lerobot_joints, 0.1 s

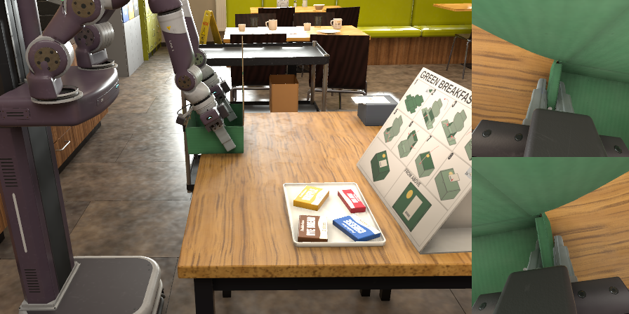R joints -12 40 18 109 25 -17 -15, 510 -120 30, 49 -2 -87, 1 -100 3, 13. L joints -12 30 33 101 30 -15 -19, 510 122 42, 50 2 -87, 1 -100 -2, 14. Torso joints 683. Base. Camera 559 -1409 520, -2 92 -38, 100 2 -2
{"right_j1.pos": -12.3, "right_j2.pos": 39.8, "right_j3.pos": 18.2, "right_j4.pos": 109.2, "right_j5.pos": 25.1, "right_j6.pos": -17.1, "right_j7.pos": -14.6, "right_grip.pos": 14, "left_j1.pos": -12.1, "left_j2.pos": 30.0, "left_j3.pos": 32.6, "left_j4.pos": 101.2, "left_j5.pos": 29.9, "left_j6.pos": -15.1, "left_j7.pos": -18.7, "left_grip.pos": 15, "t1.pos": 682.7, "forward.pos": 0.0, "left.pos": 0.0, "turn_left.pos": 0.0}

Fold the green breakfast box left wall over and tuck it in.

{"right_j1.pos": -12.7, "right_j2.pos": 40.0, "right_j3.pos": 18.3, "right_j4.pos": 109.7, "right_j5.pos": 26.6, "right_j6.pos": -19.3, "right_j7.pos": -15.8, "right_grip.pos": 5, "left_j1.pos": -12.3, "left_j2.pos": 32.0, "left_j3.pos": 31.8, "left_j4.pos": 101.3, "left_j5.pos": 32.5, "left_j6.pos": -16.3, "left_j7.pos": -21.0, "left_grip.pos": 12, "t1.pos": 682.4, "forward.pos": 0.0, "left.pos": 0.0, "turn_left.pos": 0.0}
